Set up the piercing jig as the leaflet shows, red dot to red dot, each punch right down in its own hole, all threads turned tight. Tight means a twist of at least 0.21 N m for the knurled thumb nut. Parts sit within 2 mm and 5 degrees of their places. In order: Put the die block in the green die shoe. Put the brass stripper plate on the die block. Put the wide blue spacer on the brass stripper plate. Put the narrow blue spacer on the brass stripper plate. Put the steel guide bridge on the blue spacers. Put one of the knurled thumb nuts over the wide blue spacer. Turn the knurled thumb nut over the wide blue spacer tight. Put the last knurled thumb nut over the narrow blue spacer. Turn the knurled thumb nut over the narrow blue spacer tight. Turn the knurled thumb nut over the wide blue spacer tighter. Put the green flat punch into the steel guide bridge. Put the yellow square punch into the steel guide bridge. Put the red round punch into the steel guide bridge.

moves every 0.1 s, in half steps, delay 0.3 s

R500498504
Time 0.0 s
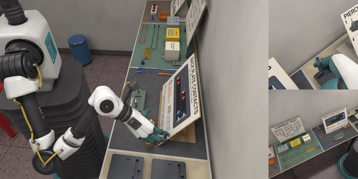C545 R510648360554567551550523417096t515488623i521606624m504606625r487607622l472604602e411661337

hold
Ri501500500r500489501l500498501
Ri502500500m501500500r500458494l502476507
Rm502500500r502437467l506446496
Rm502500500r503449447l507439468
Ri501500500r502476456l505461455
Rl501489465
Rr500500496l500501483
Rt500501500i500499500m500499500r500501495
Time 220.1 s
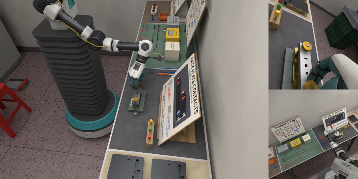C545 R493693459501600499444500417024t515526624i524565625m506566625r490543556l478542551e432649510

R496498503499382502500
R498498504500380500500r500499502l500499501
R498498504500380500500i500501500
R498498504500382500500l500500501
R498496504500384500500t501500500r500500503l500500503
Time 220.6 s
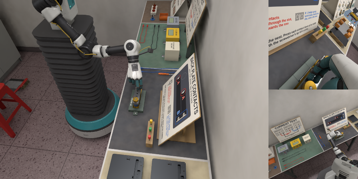C545 R493693458500600500533500406031t514523624i524568625m506570625r490543556l478541551e412665509

R499496502502386501500i500501500r500499504l501499503
R500498504502390501500l501498506
R500498504502390501500r500500502l501499504
R499498502503392499500r500500502l500500504
R499496502504394500500r500500502
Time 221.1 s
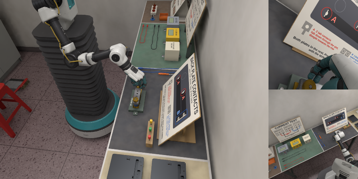C545 R493693459499600499598500480031t515523624i524569625m506570625r490541561l478540555e397665490

R499494502504396502500r500500502
R499494502502396501500r500500502l501500501
R499494502503406499500
R500494504503422499500
R498494504502436501500r500499501
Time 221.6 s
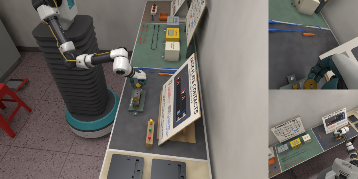C545 R493694458500600498573501568032t515523624i524570625m506570625r490541564l478539559e408652478

R496494503502440501500
R497494505502456501500r500499501
R497494505500480500500
hold
hold
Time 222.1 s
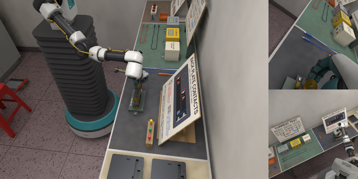C545 R493693459500600501524499597032t515523624i524570625m506570625r490540566l479539560e428637480

hold
hold
R499496502500506500500t500505500i500496500m500496500
R499494502498516499500
R497496501497536501500t500505500i500496500m500496500
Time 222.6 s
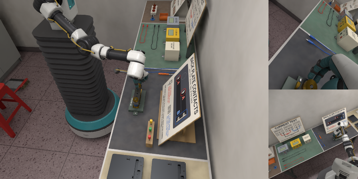C545 R493693459500600500522500598032t515523624i524570625m506570625r490540566l479539560e428636480

R496496503500556500500t501502499i499500500m499500500
R496496503500566500500t501509497i499497499m500497498r500500498l500500498
R496496503500574500500t503516495i499493498m500494497r500500497
R498498504501586498500t503517495i499491498m500492497l501500497
R500496504499596497500t503519494i499490497m499491497r500500497
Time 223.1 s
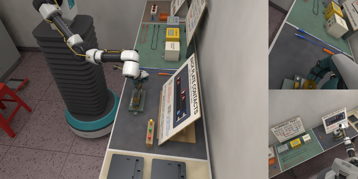C545 R493693458499600500555501583024t514528624i524567625m506567625r490540566l479539559e415647478

R499496506498600499500r500500497l501501497
R500496504501602498500t503519494i498490497m500491497
R500496504501604498500m500492497r500500497l500500498
R501496503498608499500t503518495i499492498l500500498
R501496503497612501500t503516495m500493498r500501497l500500498
